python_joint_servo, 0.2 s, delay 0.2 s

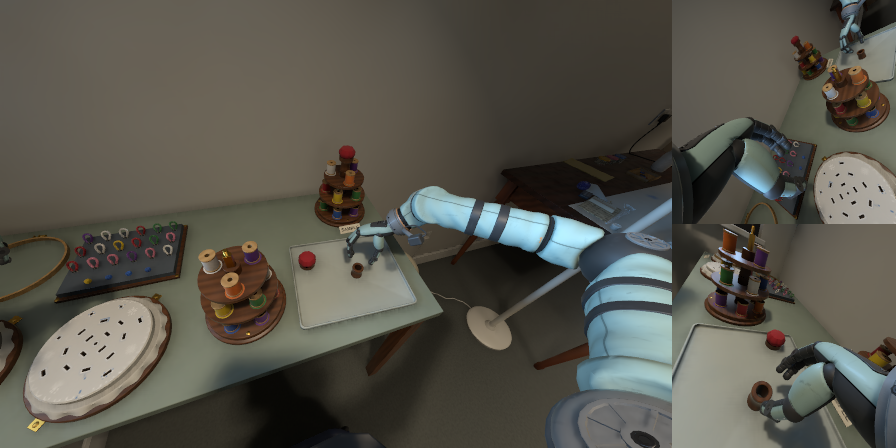R joints 56 81 -52 104 127 -54 -3, 500 -242 64, -24 25 -94, 70 71 0, 40, tips 13 13 105, 21 65 106, 6 66 105. L joints 75 108 -43 122 129 -67 23, 466 294 272, 0 -1 -100, -82 57 0, 39, tips 12 -13 104, 20 -65 105, 5 -65 105. Torso joints 148. Base. Head -20 31. Camera 211 -31 519, 64 -29 -71, -33 -94 9
right.servo_j([0.979, 1.409, -0.904, 1.819, 2.221, -0.934, -0.044])
right.gripper.move(0.040)
right.move_thumb(0.013, 0.013, 0.105)
right.move_index(0.021, 0.065, 0.106)
right.move_middle(0.006, 0.066, 0.105)
left.servo_j([1.307, 1.891, -0.751, 2.129, 2.253, -1.172, 0.407])
left.gripper.move(0.039)
left.move_thumb(0.012, -0.013, 0.104)
left.move_index(0.020, -0.065, 0.105)
left.move_middle(0.005, -0.065, 0.105)
torso.move(0.148)
base.move(0.000, 0.000, 0.000)
head.move(-0.346, 0.546)

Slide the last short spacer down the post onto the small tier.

right.servo_j([0.977, 1.407, -0.906, 1.818, 2.214, -0.933, -0.042])
right.move_middle(0.006, 0.065, 0.105)
left.move_thumb(0.013, -0.014, 0.104)
left.move_index(0.020, -0.066, 0.105)
